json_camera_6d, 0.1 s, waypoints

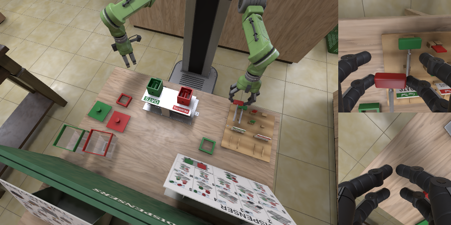R -211 -273 853, 4 41 91, 43 82 -38, 3, tips 18 -10 147, 18 10 147, -18 15 147, -18 -15 147. L 348 -64 769, 7 54 84, 91 30 -27, 63, tips 18 40 147, 18 -39 147, -18 -34 148, -18 23 146. Base. Camera 1575, -4 -40 -91
{"right": {"position": [-0.211, -0.273, 0.853], "rotation": [0.903, -0.405, 0.141, 0.427, 0.818, -0.384], "gripper": 0.003, "thumb": [0.018, -0.010, 0.147], "index": [0.018, 0.010, 0.147], "middle": [-0.018, 0.015, 0.147], "ring": [-0.018, -0.015, 0.147]}, "left": {"position": [0.348, -0.064, 0.769], "rotation": [0.399, -0.784, 0.475, 0.914, 0.304, -0.267], "gripper": 0.063, "thumb": [0.018, 0.040, 0.147], "index": [0.018, -0.039, 0.147], "middle": [-0.018, -0.034, 0.148], "ring": [-0.018, 0.023, 0.146]}, "base": [0.000, 0.000, 0.000]}

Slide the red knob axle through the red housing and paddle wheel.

{"right": {"position": [-0.211, -0.273, 0.852], "rotation": [0.905, -0.400, 0.143, 0.423, 0.820, -0.385], "gripper": 0.004, "thumb": [0.018, -0.010, 0.147], "index": [0.018, 0.010, 0.147], "middle": [-0.018, 0.015, 0.146], "ring": [-0.018, -0.015, 0.146]}, "left": {"position": [0.298, -0.092, 0.780], "rotation": [0.427, -0.772, 0.471, 0.903, 0.338, -0.265], "gripper": 0.064, "thumb": [0.018, 0.040, 0.147], "index": [0.018, -0.039, 0.147], "middle": [-0.018, -0.024, 0.146], "ring": [-0.018, 0.012, 0.143]}, "base": [0.001, 0.000, 0.000]}
